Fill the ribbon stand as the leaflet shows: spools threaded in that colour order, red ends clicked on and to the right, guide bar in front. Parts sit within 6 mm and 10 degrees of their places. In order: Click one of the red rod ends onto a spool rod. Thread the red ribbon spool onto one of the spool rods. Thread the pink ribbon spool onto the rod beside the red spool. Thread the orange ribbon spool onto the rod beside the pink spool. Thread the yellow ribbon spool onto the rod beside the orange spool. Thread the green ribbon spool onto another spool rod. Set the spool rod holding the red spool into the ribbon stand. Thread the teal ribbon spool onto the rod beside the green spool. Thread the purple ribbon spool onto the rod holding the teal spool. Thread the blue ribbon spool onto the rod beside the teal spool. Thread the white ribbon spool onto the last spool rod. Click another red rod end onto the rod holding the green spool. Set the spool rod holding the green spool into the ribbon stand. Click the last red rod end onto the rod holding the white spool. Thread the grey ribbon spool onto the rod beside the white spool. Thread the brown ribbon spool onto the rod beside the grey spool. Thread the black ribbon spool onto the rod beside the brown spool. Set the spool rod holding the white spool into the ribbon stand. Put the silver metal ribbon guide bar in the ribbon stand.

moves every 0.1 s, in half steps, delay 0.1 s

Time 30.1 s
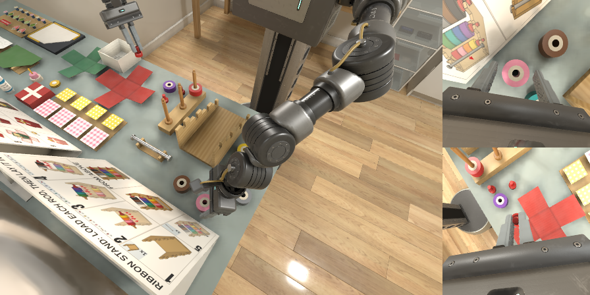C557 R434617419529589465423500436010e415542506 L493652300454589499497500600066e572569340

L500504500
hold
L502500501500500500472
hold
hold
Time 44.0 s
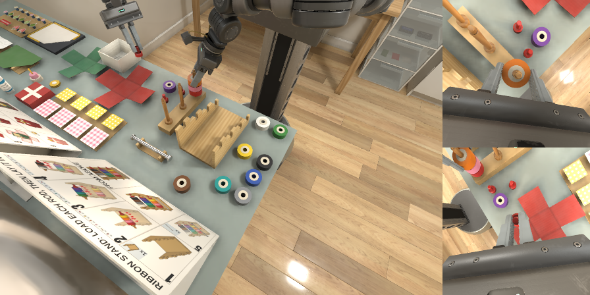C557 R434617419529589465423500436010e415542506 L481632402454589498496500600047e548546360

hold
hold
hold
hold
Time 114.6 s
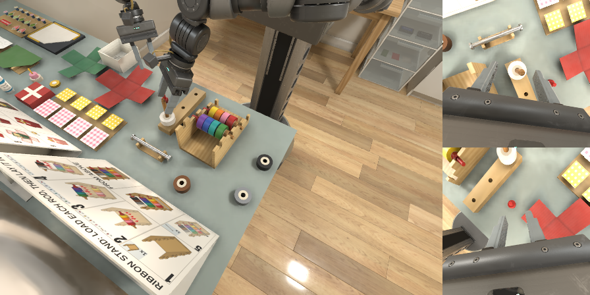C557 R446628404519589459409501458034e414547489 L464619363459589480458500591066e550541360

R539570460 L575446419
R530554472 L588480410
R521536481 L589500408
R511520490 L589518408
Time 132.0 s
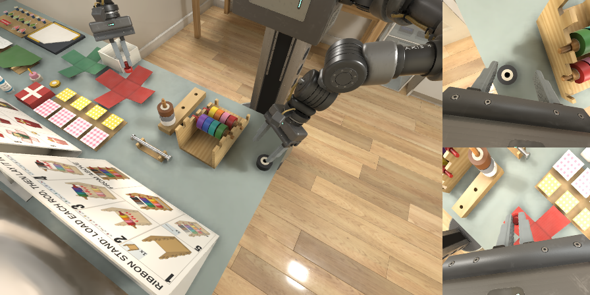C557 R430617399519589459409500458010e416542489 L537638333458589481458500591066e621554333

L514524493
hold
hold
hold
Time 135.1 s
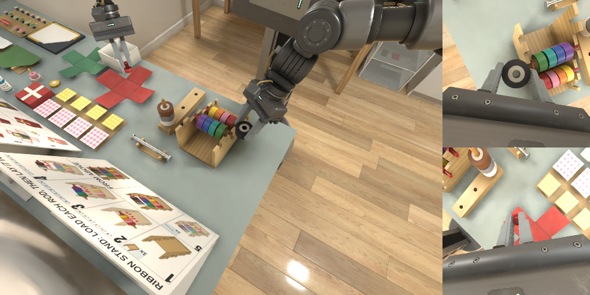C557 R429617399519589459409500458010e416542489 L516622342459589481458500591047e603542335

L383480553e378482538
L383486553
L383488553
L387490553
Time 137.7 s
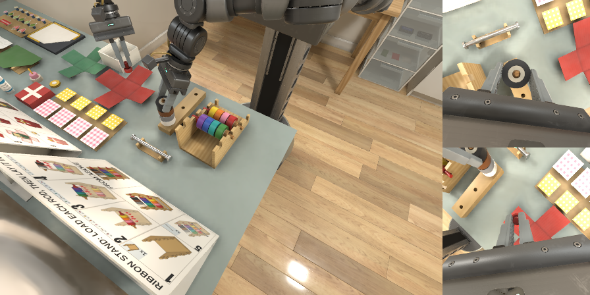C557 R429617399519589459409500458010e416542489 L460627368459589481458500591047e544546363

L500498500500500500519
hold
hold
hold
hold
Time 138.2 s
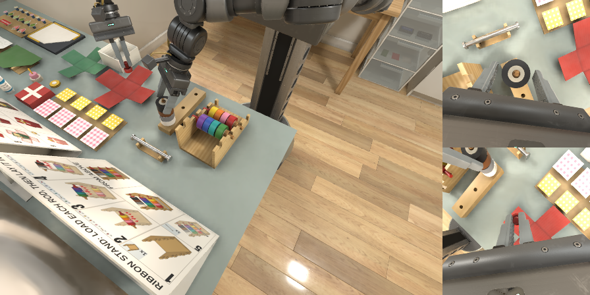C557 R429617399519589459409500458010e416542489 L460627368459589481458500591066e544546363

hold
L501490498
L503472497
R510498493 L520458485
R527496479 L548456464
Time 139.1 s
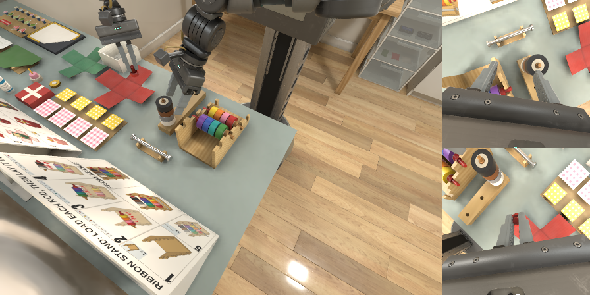C557 R438616391519589459409500458010e418540480 L473617358458589481458500591066e559539353

R579490430e533484420 L605486420e613486447
R567490442 L604490421e612488455
R552492457 L605492420
R537494470 L603494421
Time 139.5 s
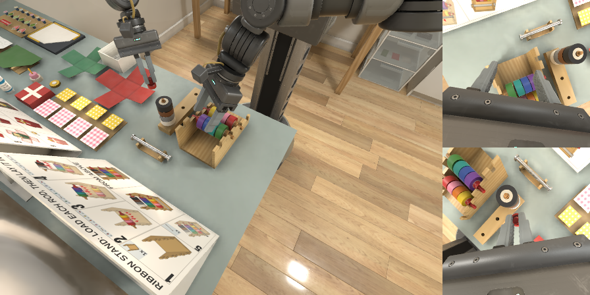C557 R454614377519589459409500458010e424538464 L494614341458589481458500591066e581536342

R521498481 L600496422
L597498424
L589504432
L572508444e572510495
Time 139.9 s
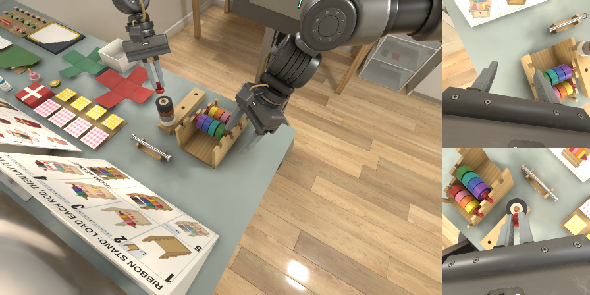C557 R459614372519589459409500458010e427537459 L515613325458589481458500591066e604538336

L551516459
L531520474
L514520489
hold
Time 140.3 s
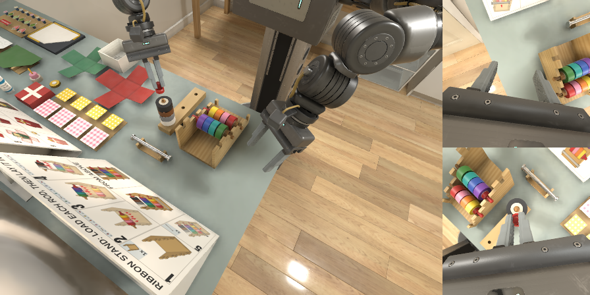C557 R459614373519589459409500458010e427537459 L527616316458589481458500591066e616542335

L500502500
hold
hold
R503500493
R506502487
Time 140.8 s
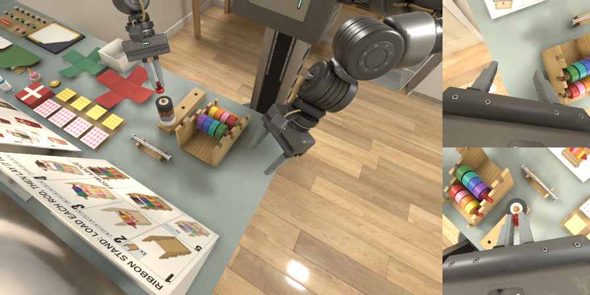C557 R459614373519589459409500458010e427537459 L527617315459589481458500591066e616542335

R508504482
R510506478
R509504480
R508504486
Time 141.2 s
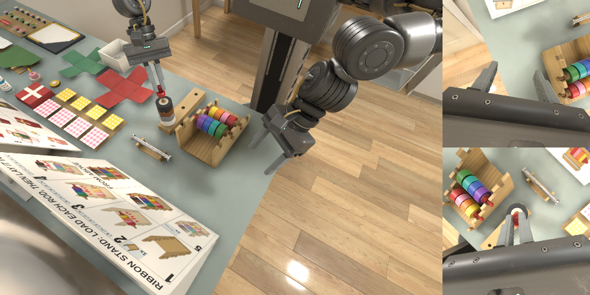C557 R461615369519589459409500458010e429538454 L527617315459589481458500591066e616542335

R503504493
R501506498
R500508500
R500510500
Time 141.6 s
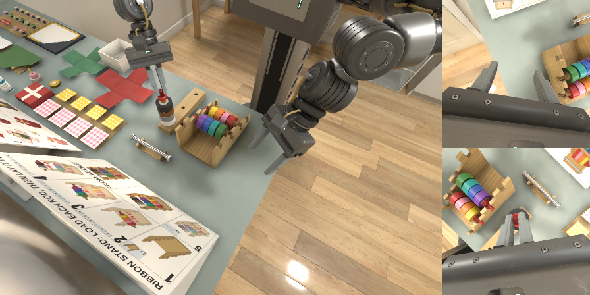C557 R462616367519589459409500458010e429539453 L527617315459589481458500591066e616542335

R500512500
R500512500
hold
hold
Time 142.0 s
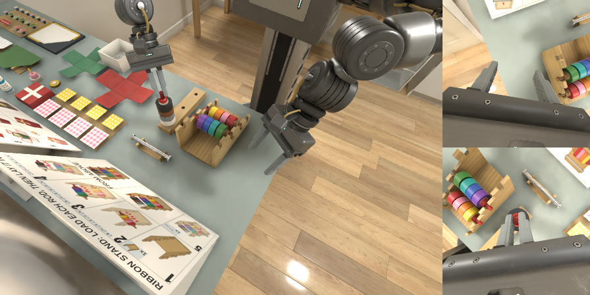C557 R462618367519589459409500458010e429540453 L527617315459589481458500591066e616542335

hold
R500508500
R500514500
R499518502
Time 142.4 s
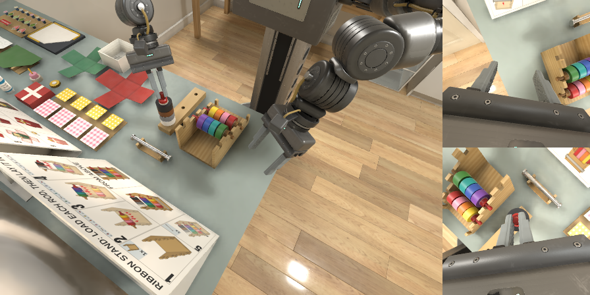C557 R462618367519589458409500458010e429541453 L527617316459589481458500591066e616542335

R499522502
hold
hold
R498512499
R498504499
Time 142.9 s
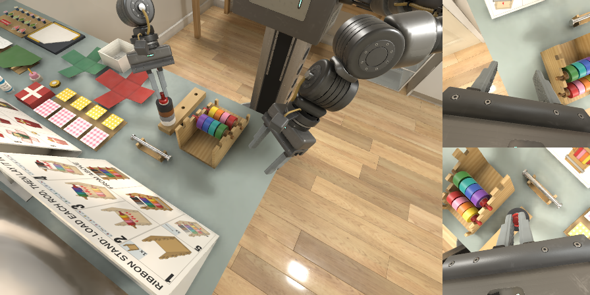C557 R462618367519589458409500458010e429541453 L528617316458589481458500591066e616542335

R500496500
R500490500
R500488500
hold
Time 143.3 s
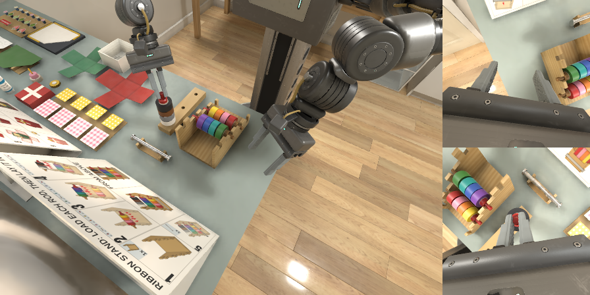C557 R462618367519589459409500458010e429540453 L527617315459589481458500591066e616542335

hold
hold
hold
R502504501
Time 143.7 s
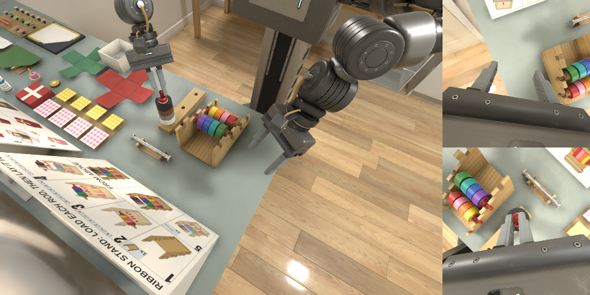C557 R462617367519589459409500458010e429540453 L527617315459589481458500591066e616542335

R502510501500500500540
R502508501500500500540
R500502500500500500540
R500500500500500500540
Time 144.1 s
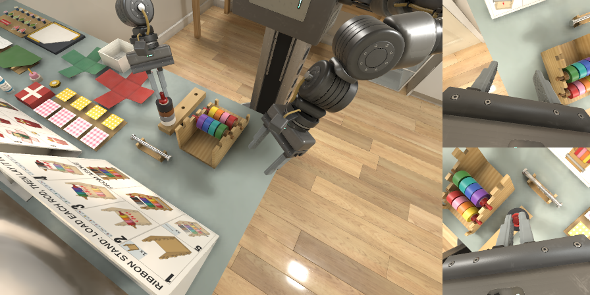C557 R462618367519589459409500458026e429541453 L527617315459589481458500591066e616542335

R500500500500500500533
hold
hold
hold
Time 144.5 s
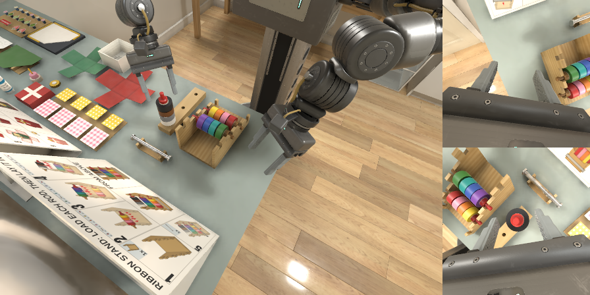C557 R462618367519589459409500458066e429541453 L527617315459589481458500591066e616542335

R500502500498500499500
R500508500489500495500
R500516500478500490500
R500526500463500484500
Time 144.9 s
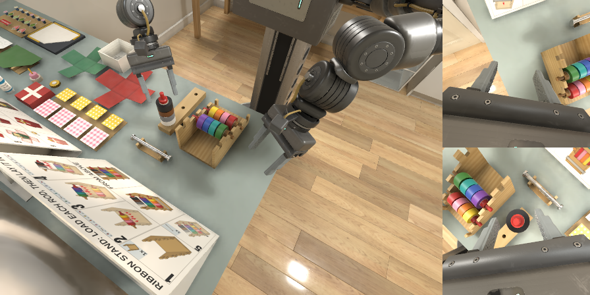C557 R462619367521587455409500458066e428542454 L528617315459589481458500591066e616542335

R501532498452500479500
R501538498448500475500e450610583
R501536498446500474500
R501536498444500473500
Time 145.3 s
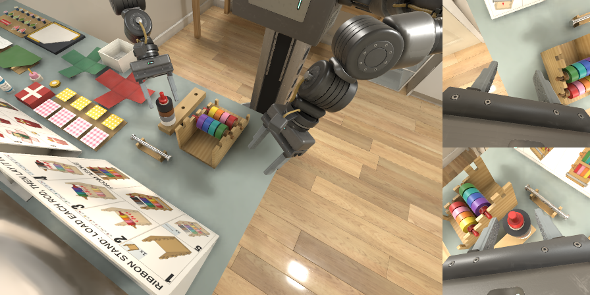C557 R462627366534561428409500458066e416565472 L527617316459589481458500591066e616543335

R499532497445500476500
R498530499451502478500
R498524499458502481500
R500520500469500486500
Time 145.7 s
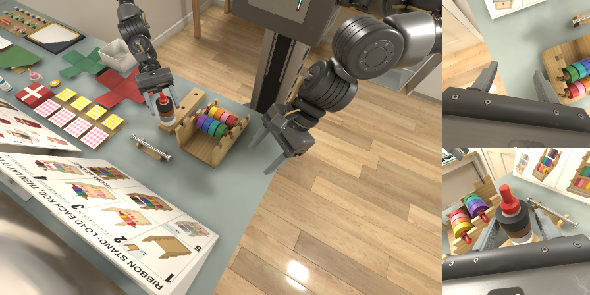C557 R462632366539531414409500459066e415583480 L527617316459589481458500591066e616542335

R500514500478500490472
hold
R502502501495500498500
hold
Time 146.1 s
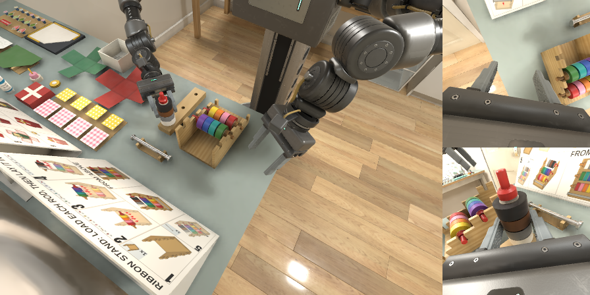C557 R462635366541518410409500459048e417594482 L527617315459589481458500591066e616543335

hold
hold
R500478500
R503452499503500499500
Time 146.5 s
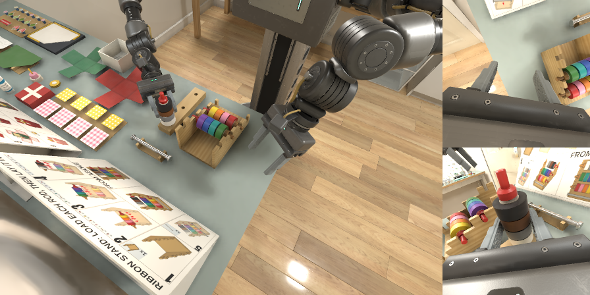C557 R462634366541517410409500459048e417594483 L527617315459589481458500591066e616543335

R504430495510502493500
R510424493520506485500
R516434488535510470500
R525454483546516459500
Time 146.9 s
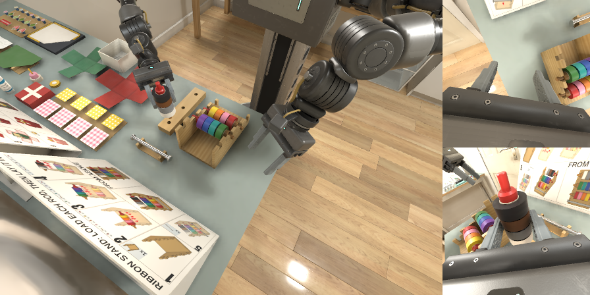C557 R464620365540525412408516463048e415584482 L527617316459589481458500591066e616543335

R528470477553522453500e504434451
R528480477558528453500
R528486477558532453500
R529492480556534457500
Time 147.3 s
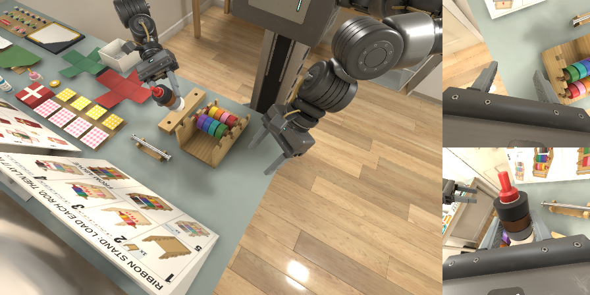C557 R469616361536543417414550488048e415574475 L527617315459589481458500591066e616543335

R529494480553538458500
R528496477553542458500
R528500477553548460500
R528502477553550464500
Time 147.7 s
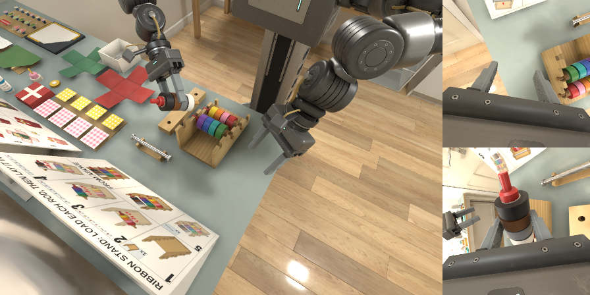C557 R475615356530565430439570538048e422562458 L527617315459589481458500591066e616543335

R529502478551554468500e552452422
R529502480549556469500e558456423
R529502480547560473500
R527506479545560476500
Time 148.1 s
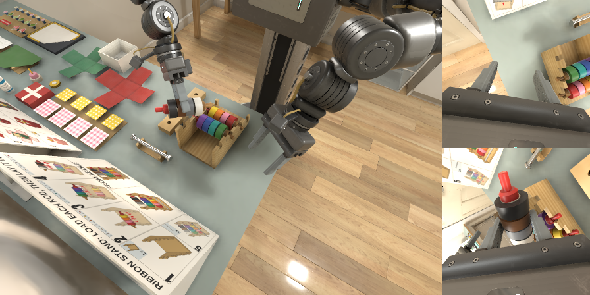C557 R480616352523579443472561574048e431556446 L527617315459589481458500591066e616542335

R528508477542562479500
R527512479540564483500
R527514479537564486500
R527518479535562489500e596484435
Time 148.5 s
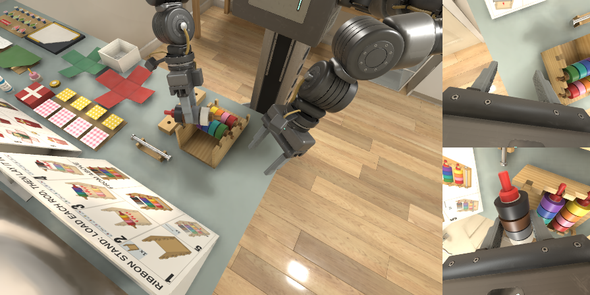C557 R485618347514591461517537592048e446552430 L527617315459589481458500591066e616542335

R523526482529554493500e591482446
R518532484521544498500e583484456
R510532487511528500500
R503530493504512500500
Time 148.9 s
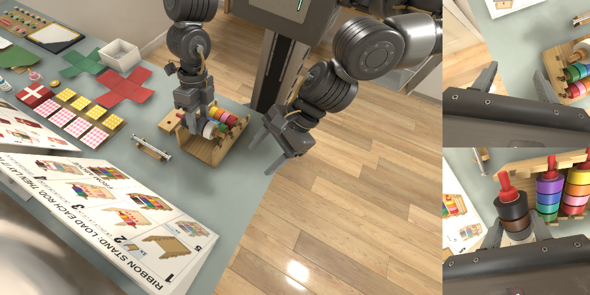C557 R490624343506597476551518584048e467549418 L528617315459589481458500591066e616543335

R499520497
hold
R500498500500500500500
hold
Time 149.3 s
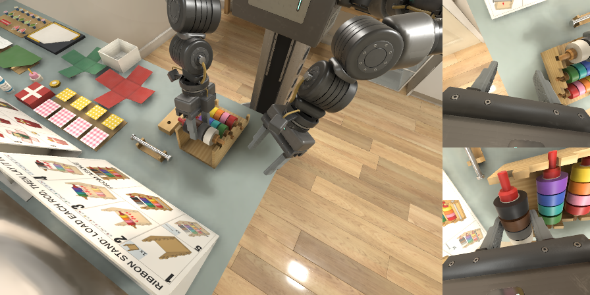C557 R490627343506597476552517583048e468551417 L527617315459589481458500591066e616543335

hold
R499500502
hold
R499504502
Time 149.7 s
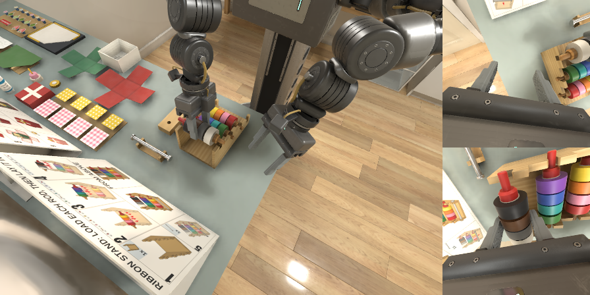C557 R490627343506597476552517583048e468551417 L527617315459589481458500591066e616543335

R498508504
R498516504
R499520502
R500524500
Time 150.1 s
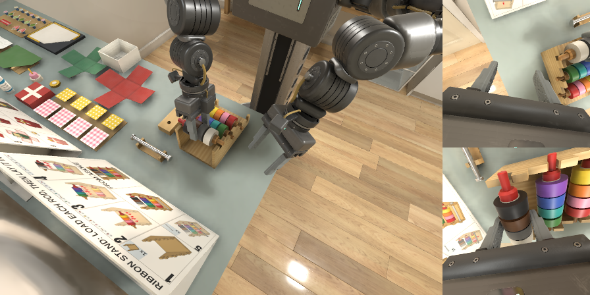C557 R490630343506597476552517583048e467553417 L527617315459589481458500591066e616543335

R500526500
R500522500
R499516502
R499508502
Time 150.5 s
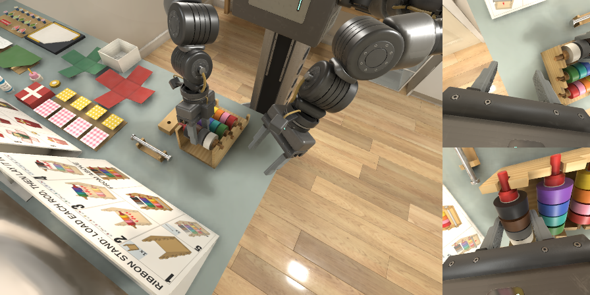C557 R490635343506597476552517583048e466556417 L527617315459589481458500591066e616543335

hold
R500500500
hold
hold
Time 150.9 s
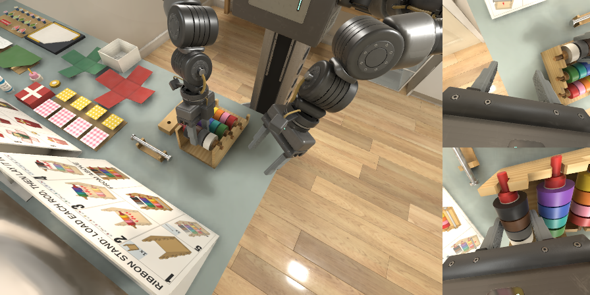C557 R489635343506597476552517583048e466556416 L527617315459589481458500591066e616543335

hold
R502500501500500500510
hold
R500500500
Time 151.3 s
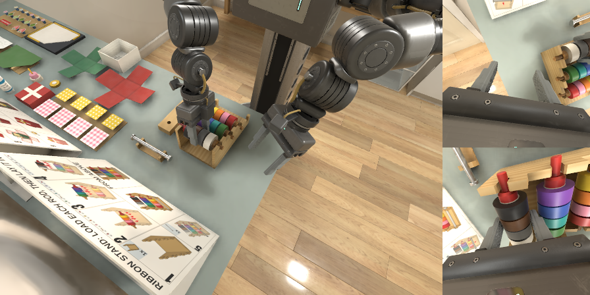C557 R490635343506597476552517583058e466556416 L527617315459589481458500591066e616543335

hold
hold
R498488504
R499468506
R492444509
